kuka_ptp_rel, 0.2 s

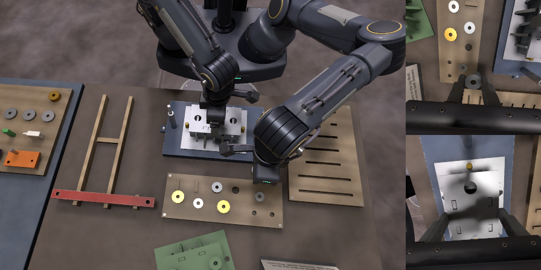R joints -33 36 2 102 -22 55 -41, 397 3 88, 0 0 -100, 100 1 0, 90. L joints 14 57 64 69 -64 95 -46, 561 117 152, 0 0 -100, -100 -1 0, 29. Torso joints 484. Base. Camera 765 11 801, -40 -5 -91, -10 100 -2

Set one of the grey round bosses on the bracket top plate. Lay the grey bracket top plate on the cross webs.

R: PTP_REL {A1 0.19, A2 0.52, A3 -0.12, A4 0.14, A5 -0.18, A6 -0.68, A7 0.02}
R: GRIP(79.8)
L: PTP_REL {A1 -0.04, A2 0.06, A3 -0.03, A4 -0.12, A5 -0.02, A6 0.03, A7 -0.06}
L: GRIP(0.0)
